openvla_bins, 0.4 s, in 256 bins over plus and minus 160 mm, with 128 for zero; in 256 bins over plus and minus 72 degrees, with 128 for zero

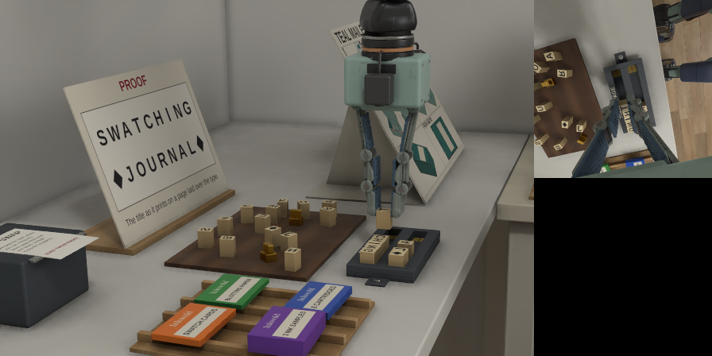R 151 26 1130, 2 97 25, 93 7 -36, 17. Camera 377, -3 -97 -24

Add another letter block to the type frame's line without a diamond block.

128 131 129 128 128 128 21
